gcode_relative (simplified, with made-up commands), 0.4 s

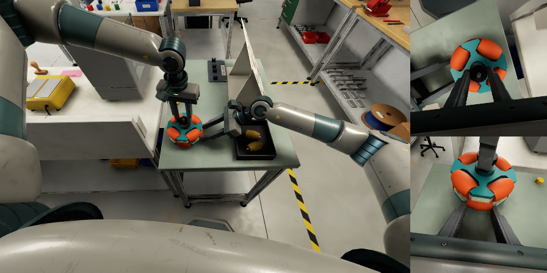R 518 74 25, -7 77 -64, 100 9 0, 55. L 511 153 104, 0 0 -100, 6 100 0, 39. Base. Head 8 56. Camera 126 10 589, 55 8 -83, 15 -99 0

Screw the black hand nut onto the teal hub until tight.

T1 G91 G1 X0.0 Y0.4 Z0.0 A-0.4 B0.0 C0.2 S68.9
T2 G91 G1 X0.0 Y0.0 Z0.0 A-0.2 B0.1 C0.2 S55.6
